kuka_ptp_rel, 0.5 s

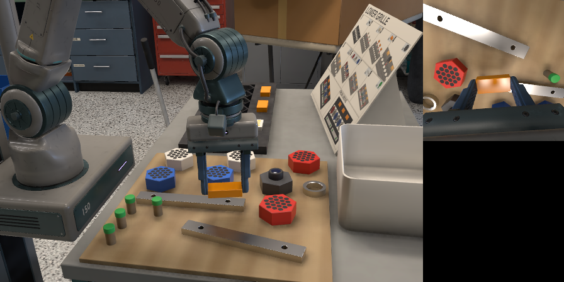R joints 7 20 -15 111 6 49 53, 489 -148 897, 1 -1 -100, -98 -22 -1, 57. Torso joints 426. Camera 625 -800 1276, -21 89 -41, 98 21 -5

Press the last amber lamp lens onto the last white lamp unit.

PTP_REL {A1 -7.36, A2 -3.55, A3 6.14, A4 2.25, A5 -3.55, A6 0.82, A7 -5.11}
GRIP(46.8)
